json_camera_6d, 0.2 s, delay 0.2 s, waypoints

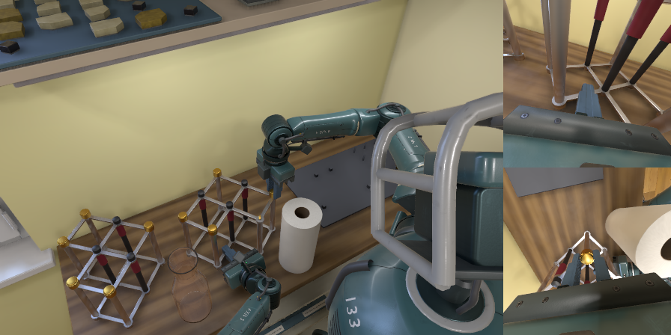R 61 64 979, 1 72 69, 52 58 -62, 23. L -73 241 1027, -54 -33 77, 82 -40 41, 0. Base. Camera 906, -1 -73 -69
{"right": {"position": [0.061, 0.064, 0.979], "rotation": [0.852, -0.367, 0.374, 0.524, 0.584, -0.620], "gripper": 0.023}, "left": {"position": [-0.073, 0.241, 1.027], "rotation": [-0.178, -0.855, -0.488, 0.820, -0.402, 0.406], "gripper": 0.000}, "base": [0.000, 0.000, 0.000]}

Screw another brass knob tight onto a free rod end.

{"right": {"position": [0.060, 0.064, 0.980], "rotation": [0.851, -0.368, 0.376, 0.526, 0.583, -0.619], "gripper": 0.016}, "left": {"position": [-0.073, 0.249, 1.031], "rotation": [-0.193, -0.863, -0.467, 0.819, -0.403, 0.408], "gripper": 0.000}, "base": [0.000, 0.001, 0.001]}
